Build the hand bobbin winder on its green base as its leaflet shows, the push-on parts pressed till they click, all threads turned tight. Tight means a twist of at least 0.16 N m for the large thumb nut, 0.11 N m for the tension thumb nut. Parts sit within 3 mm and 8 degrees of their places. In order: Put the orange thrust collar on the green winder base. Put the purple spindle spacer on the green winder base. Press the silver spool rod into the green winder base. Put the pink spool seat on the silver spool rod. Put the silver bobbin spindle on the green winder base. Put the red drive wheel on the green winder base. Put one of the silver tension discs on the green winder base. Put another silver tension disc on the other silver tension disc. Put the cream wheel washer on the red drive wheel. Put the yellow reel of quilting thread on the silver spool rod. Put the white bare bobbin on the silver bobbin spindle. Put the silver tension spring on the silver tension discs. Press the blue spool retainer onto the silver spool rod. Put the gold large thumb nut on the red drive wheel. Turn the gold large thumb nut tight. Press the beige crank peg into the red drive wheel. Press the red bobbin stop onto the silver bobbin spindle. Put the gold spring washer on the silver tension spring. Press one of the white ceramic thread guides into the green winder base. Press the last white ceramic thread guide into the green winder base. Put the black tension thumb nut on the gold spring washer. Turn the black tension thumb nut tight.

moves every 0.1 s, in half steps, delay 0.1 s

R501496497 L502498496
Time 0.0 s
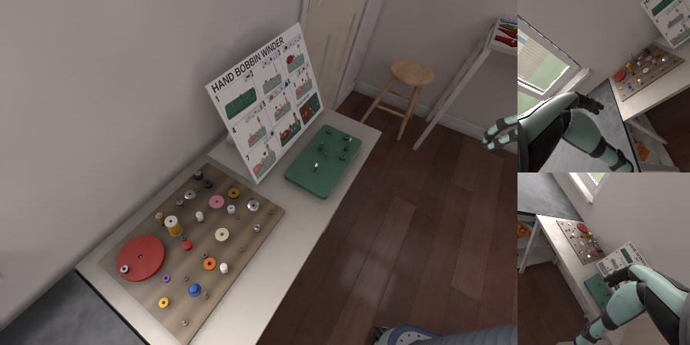C553 R607573314500600500406500533081t513490603i518589604m503590605e681545359 L539573230500600500594500467081t513510603i518411604m503410605e599590221

B503501502
L501496497 B511502509
R498498497 B521504517
B531506525
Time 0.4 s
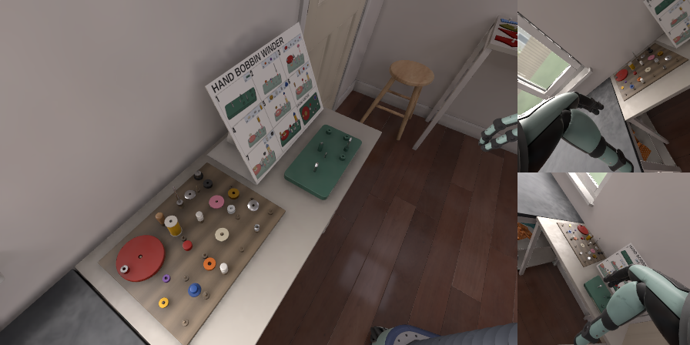C553 R604572313499600500405499531081t513490603i518589604m503590605e677545359 L537573228500600500595500468081t513510603i518411604m503410605e597590220

B540508532
B548509538
B554511543
B558512546
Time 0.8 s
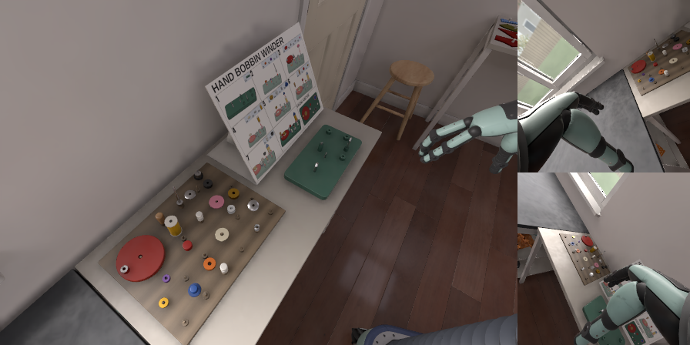C553 R574573307500600500402500521081t513490603i518589604m503590605e646545360 L516573215500600500598500479081t513510603i518411604m503410605e580590215

B560513548
B560513548
B558513547
B555512544
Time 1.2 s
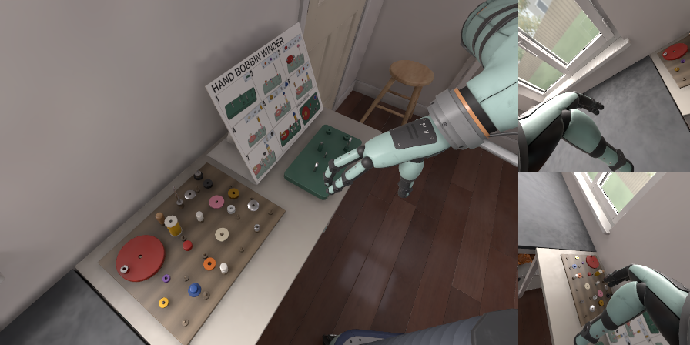C553 R535573294500600500400500506081t513490603i518589604m503590605e600545357 L492574194501600500600499493081t513510603i518411604m503410605e555590203

B549510539
B542508533
B533506527
B523504519
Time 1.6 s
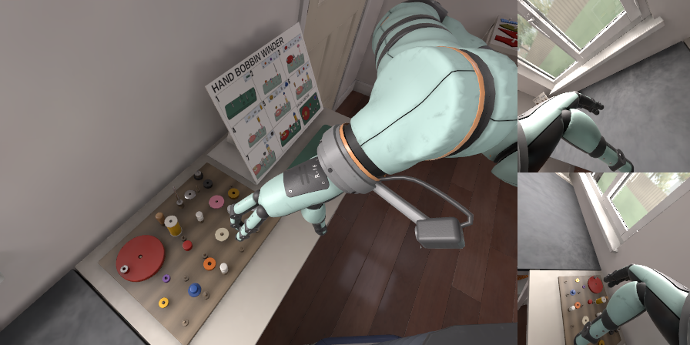C553 R507573279500600500400500495081t513490603i518589604m503590605e563544349 L475574175501600500600499505081t513510603i518411604m503410605e537590191

B513503510
hold
hold
hold
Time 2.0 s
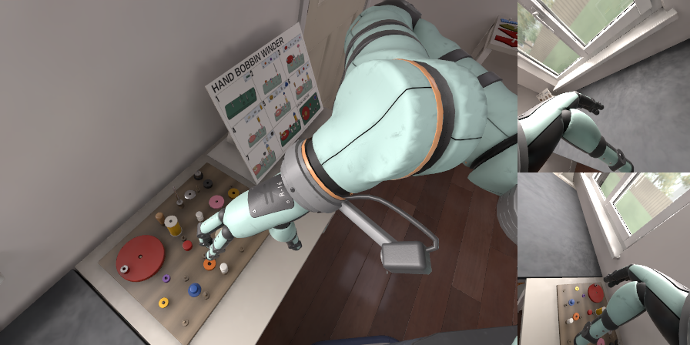C553 R502573275500600500400500492081t513490603i518589604m503590605e552544345 L472573170500600500600500507081t513510603i518411604m503410605e531590187

hold
hold
hold
hold
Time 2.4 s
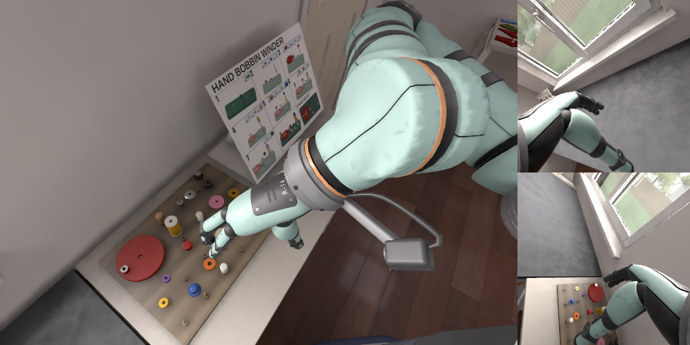C553 R501573275500600500400500492081t513490603i518589604m503590605e551545345 L472574170501600500600499507081t513510603i518411604m503410605e531590186

hold
hold
hold
hold
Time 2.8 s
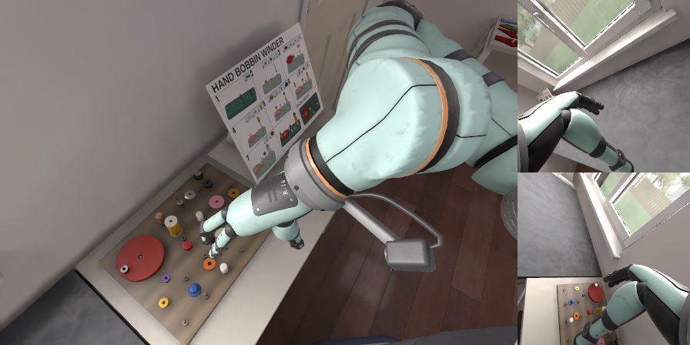C553 R502573275500600500400500492081t513490603i518589604m503590605e551545345 L473573170500600500600500507081t513510603i518411604m503410605e531590187

hold
Ri501500500m501500500
Ri502500500m502500500
hold
hold
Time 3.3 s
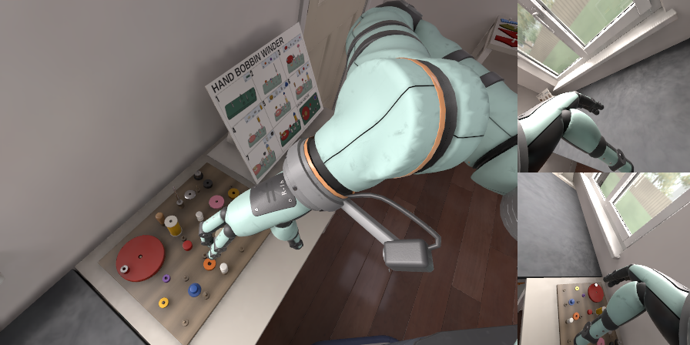C553 R502573275500600500400500492081t513490603i519589604m505590605e551545345 L472573170500600500600500507081t513510603i518411604m503410605e531590186

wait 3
R501498497
R494502494501498502500
R481512488500494504500e476540495
R467522482499490510500e466570490
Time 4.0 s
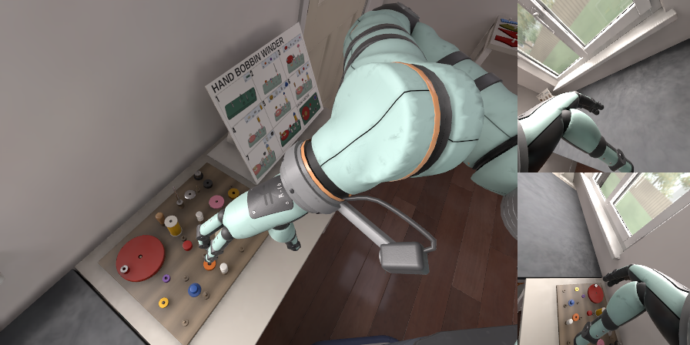C553 R500574274499600500400499491081t513490603i520589604m505590605e550545345 L472573170500600500600500507081t513510603i518411604m503410605e531590186

R454536480496490514500e464596482
R447548485495494515500e471622473
R447562492494500513500e483648463
R451578508493510511500e506664450
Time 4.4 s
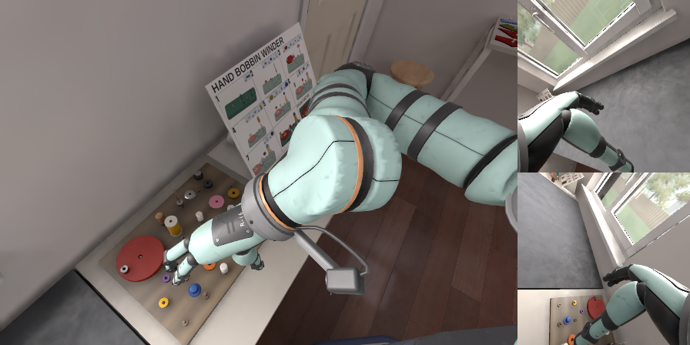C553 R489584271491599496402490485081t513490603i520589604m505590605e543565341 L472573170500600500600500507081t513510603i518411604m503410605e531590186

R461594528493522508500e533670441
R478608545497532502500e558660432
R497620559501538495500e575642426
R519620565505538488500e582618427
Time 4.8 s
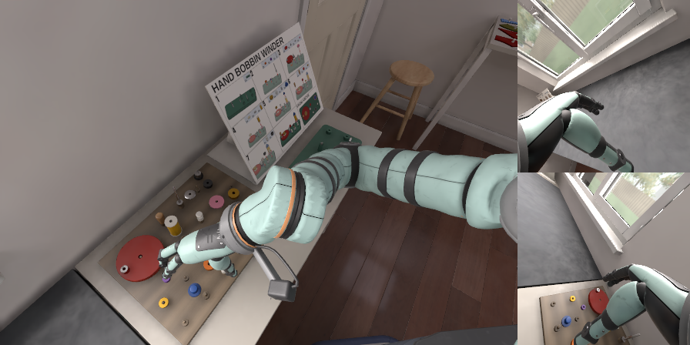C553 R481606278488599493401488504081t513490603i520589604m505590605e550601329 L472573170500600500600500507081t513510603i518411604m503410605e531590186

R536612562507536484500e580592430
R539592551507530484500e566564443
R533560534506520487500e546536459
R521528516505510493500e522516478
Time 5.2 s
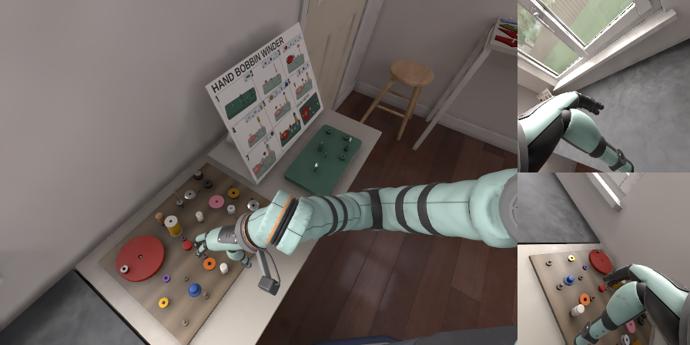C553 R488629291498600498404499527081t513490603i520589604m505590605e568621315 L472573170500600500600500507081t513510603i518411604m503410605e531590187

Re505506493
hold
R502496499
R502496499
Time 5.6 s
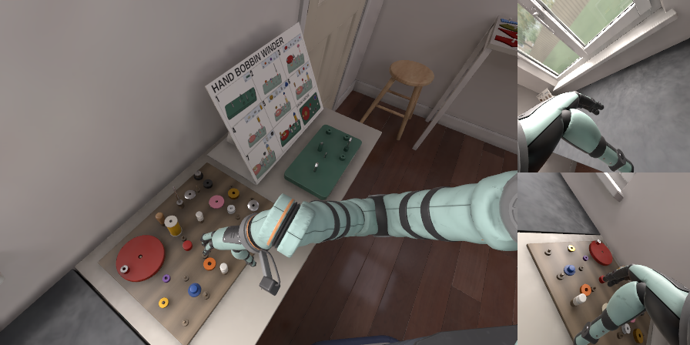C553 R489631293500600500404500530081t513490603i520589604m505590605e571623313 L472573170500600500600500507081t513510603i518411604m503410605e531590186

hold
hold
R502494496
R502492496
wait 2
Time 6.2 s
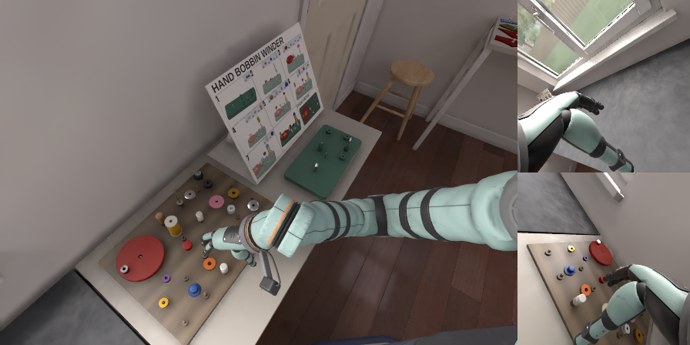C553 R489631293500600500404500530081t513490603i520589604m505590605e570623312 L472573170500600500600500507081t513510603i518411604m503410605e531590186

R499488498500496500500t500501500i500497501m500499500
R494482501501488502500t500506501i500491501m500493500
R487490501501478502500t500511501i500486501m500488500
R480502502500472500500t500515501i500488500m500488500
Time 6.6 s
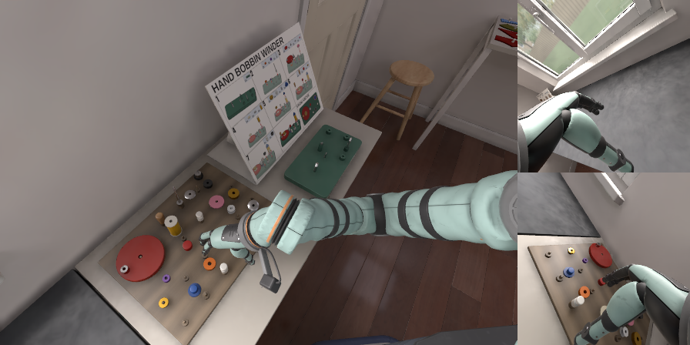C553 R488629293500600500403500525081t513492604i520585605m505587605e569623314 L472573170500600500600500507081t513510603i518411604m503410605e531590186

R477508504500468500500t500513500i500490500m500488500
R476510502498466501500t500512500i500489500m500488500
R478512501498466501500t500511500i500490500m500488500
R478512501501466502500t500511499i500496499m500496499
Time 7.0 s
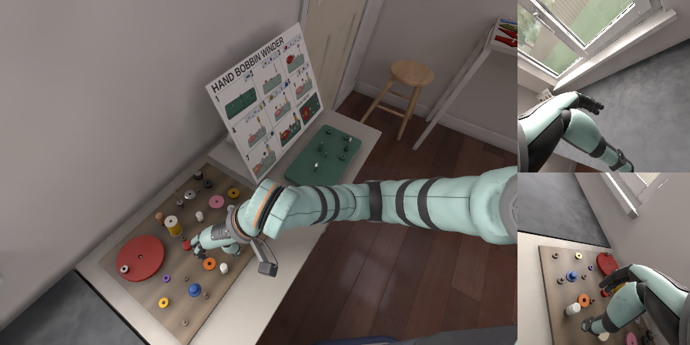C553 R483631294500600500400500502050t513508605i520569606m505571605e568619320 L472573170500600500600500507081t513510603i518411604m503410605e531590186

R479516503501468502500t500501500i500498500m500499500
R480522502498470501500t500501500i500498500m500498500
R487528501498480501500t501514497i499491499m500491498
R495528499500492500500t500501500i500499500m500498500
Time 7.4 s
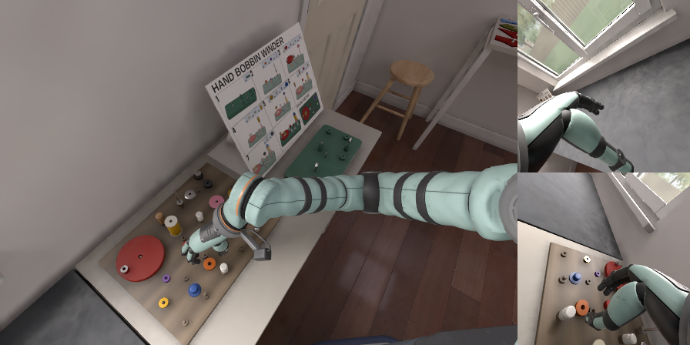C553 R478636294500600500403500477038t513515604i520564605m505566605e566616323 L472573170500600500600500507081t513510603i518411604m503410605e531590186

R501516497m500500501
R502502499
R502498499
hold
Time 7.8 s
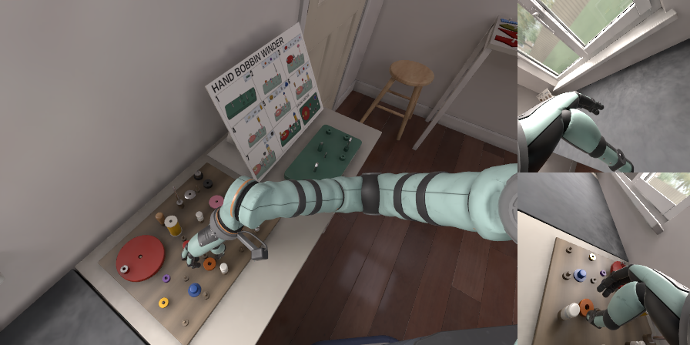C553 R477640294500600500404500473034t513517604i520562605m505563606e566616322 L472573170500600500600500507081t513510603i518411604m503410605e531590187

R503500498500498500500
R503512498
R502526499
R503530498
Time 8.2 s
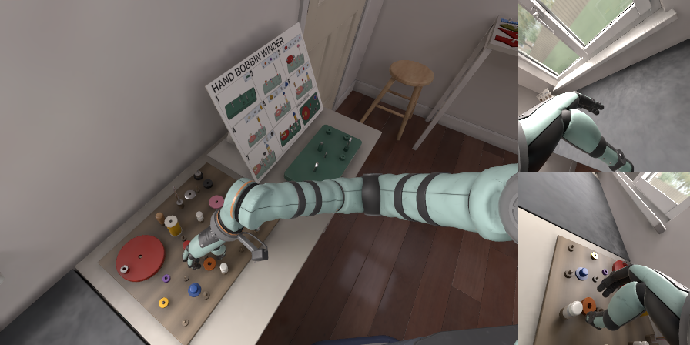C553 R477643294500600500404500472034t513516604i520563605m505563606e567617322 L472573170500600500600500507081t513510603i518411604m503410605e531590186

R503526498501500502500
R503514498
hold
hold
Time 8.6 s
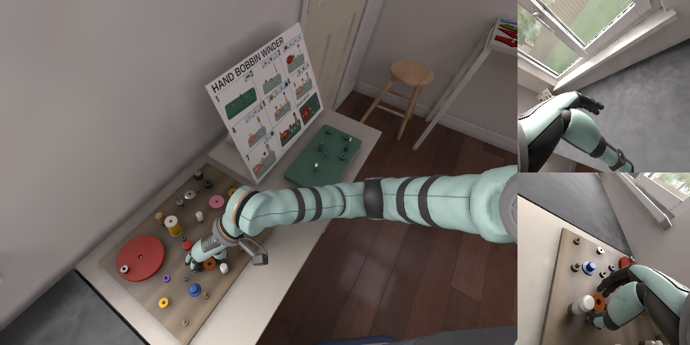C553 R477648294499600500404500472034t513516604i520563605m505563606e569618320 L472573170500600500600500507081t513510603i518411604m503410605e531590186

Rt500503500i500497500m500497500
Rt500505500i500495500m500494500
Rt500505500i500495500
Rt500504500i500495500m500494500
Rt500504500i500496500
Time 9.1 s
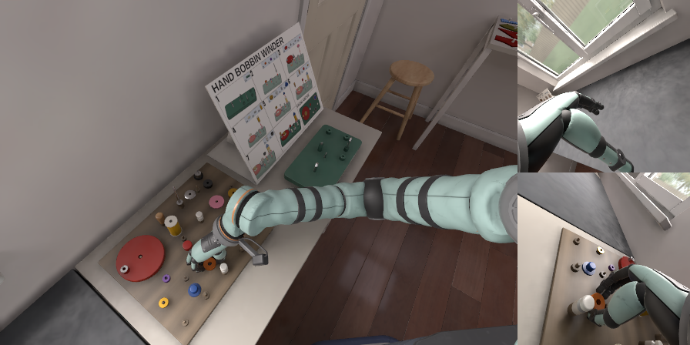C553 R477648294499600500404499472025t513520604i520558605m505558606e569618320 L472573170500600500600500507081t513510603i518411604m503410605e531590186

Rt500502499i500499499m500498499
Rt500506498i500498499m500497498
Rt500507498
Ri500497500m500497499
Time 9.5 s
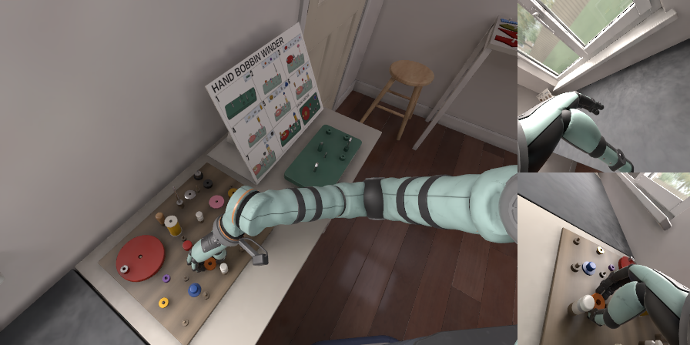C553 R477648294499600500404500472023t513521604i520557605m505557605e569618320 L472573170500600500600500507081t513510603i518411604m503410605e531590186

hold
hold
hold
hold
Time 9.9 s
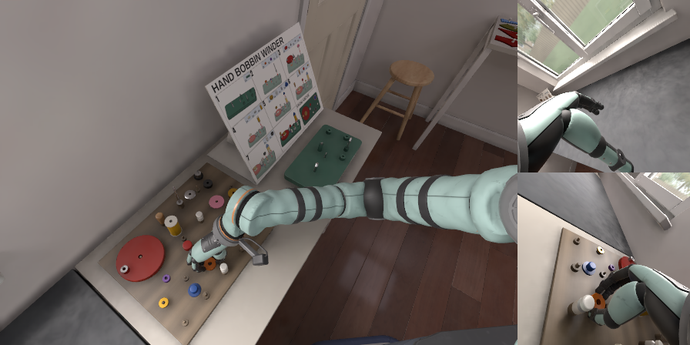C553 R477648294500600500404500472023t513521604i520556605m505557605e569618320 L472573170500600500600500507081t513510603i518411604m503410605e531590186

hold
R502494499
R503476501
R507452505500502500500e493492508
R525436520500510500500
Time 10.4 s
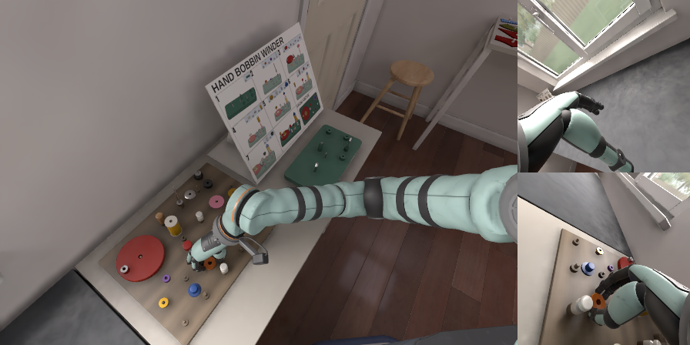C553 R477646295500600500404500473023t513521604i520556605m505557605e568618321 L472573170500600500600500507081t513510603i518411604m503410605e531590186

R545430538500516500500
R564446555500522500500
R576468567500526500500
R582486573499528498500e583492519
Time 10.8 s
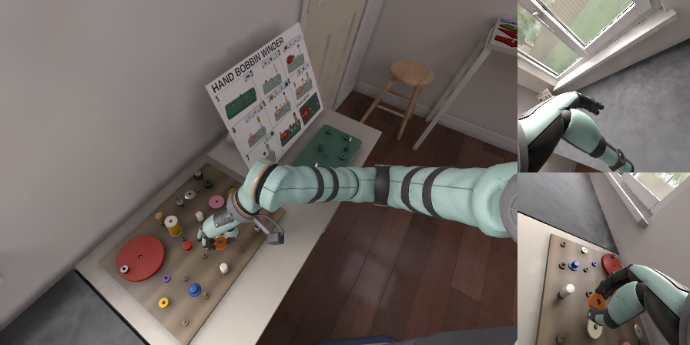C553 R486633303499600500401499484023t513521604i520556605m505557605e575614328 L472573170500600500600500507081t513510603i518411604m503410605e531590187

R583496572501528497500e587496507
R583500572502530499500
R582500573502530499500
R582498573501528497500t501506499i499497499
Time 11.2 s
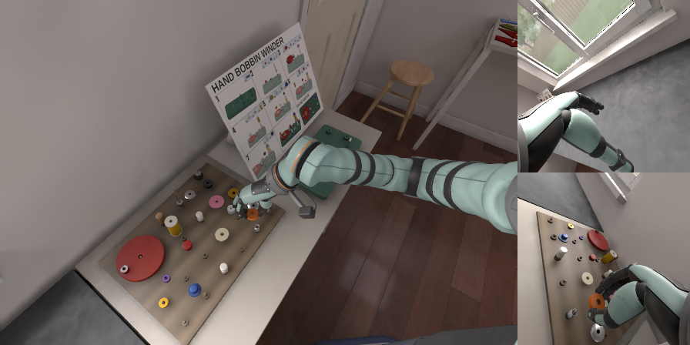C553 R503632320499600500400499505023t513521604i520556605m505557605e595613331 L472573170500600500600500507081t513510603i518411604m503410605e531590186

R582498573499528498500e580488486
R584500574500530500500
R584500574502530499500
R582498573502530499500
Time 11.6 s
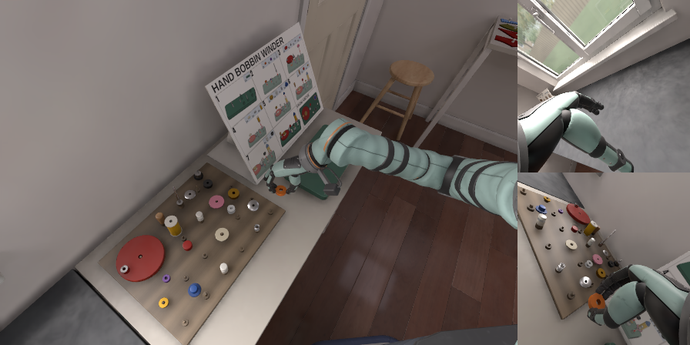C553 R520632336499600499404499527023t513521604i520556605m505557605e614610328 L472573170500600500600500507081t513510603i518411604m503410605e531590186

R582500573502530499500
R580502569502528499500e549490474
R571502563502524499500e539494475
R556506548502520499500e526496480
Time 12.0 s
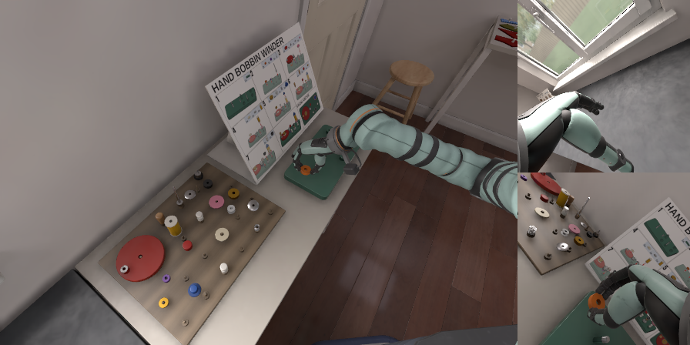C553 R537632353499600500412499547023t513521604i520556605m505557605e627606324 L472573170500600500600500507081t513510603i518411604m503410605e531590186

R539508531502514499500e516500484
R521504516
hold
hold
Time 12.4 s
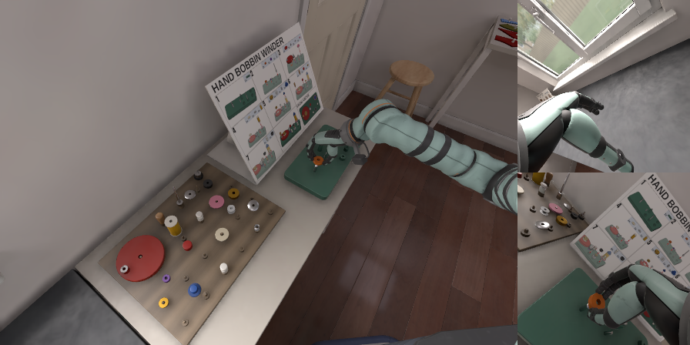C553 R546634361499600500417499556023t513521604i520556605m505557605e632606320 L472573170500600500600500507081t513510603i518411604m503410605e531590186

hold
R502500499
R502502499501500502500
R501504497
